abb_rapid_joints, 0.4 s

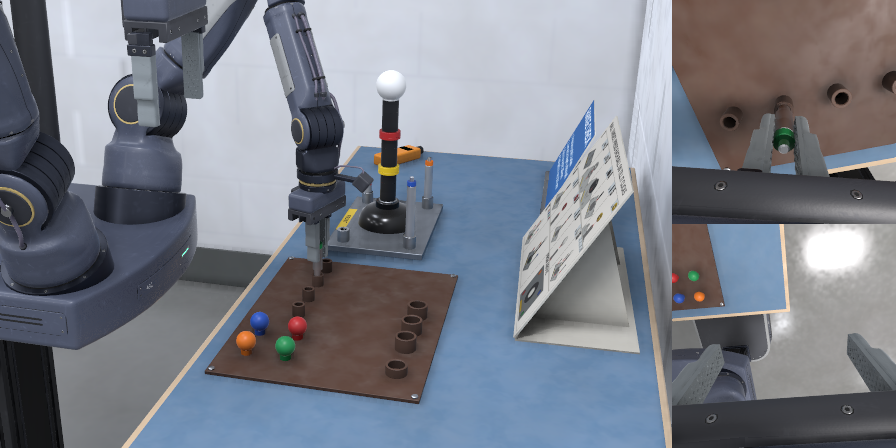R joints -6 2 -11 70 -20 105 -11, 366 -376 1228, 0 0 -100, 0 -100 0, 110. L joints -4 37 4 120 -43 34 28, 386 152 829, 0 0 -100, -31 -95 0, 16. Torso joints 501. Base. Camera 774 -1291 1482, -22 90 -37, 97 24 1
T_ROB_R: MoveAbsJ [-5.7,1.5,-11.0,70.2,-20.4,105.4,-11.3], vmax, fine, tool0;
T_ROB_R: g_MoveTo 110.0;
T_ROB_L: MoveAbsJ [-4.4,36.9,4.4,119.6,-43.0,34.0,28.0], vmax, fine, tool0;
T_ROB_L: g_MoveTo 16.0;
Set_torso [500.8];
Set_base [0.0,0.0,0.0];

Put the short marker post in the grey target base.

T_ROB_L: MoveAbsJ [-1.1,29.2,7.9,119.5,-37.7,40.8,20.8], vmax, fine, tool0;
T_ROB_L: g_MoveTo 6.9;
Set_base [-0.2,-0.1,0.0];
